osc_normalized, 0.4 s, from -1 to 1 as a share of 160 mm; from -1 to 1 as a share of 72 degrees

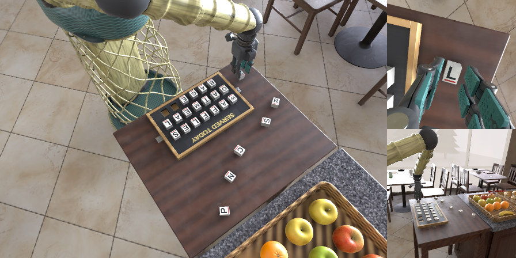R 650 64 921, 0 0 -100, 39 92 0, 35. Base. Camera 950 -596 1768, -31 35 -89, 80 60 -4

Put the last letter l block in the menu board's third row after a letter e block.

[0.002, 0.002, -0.065, -0.001, 0.002, 0.001, 0.38, 0.000, 0.000, 0.000]
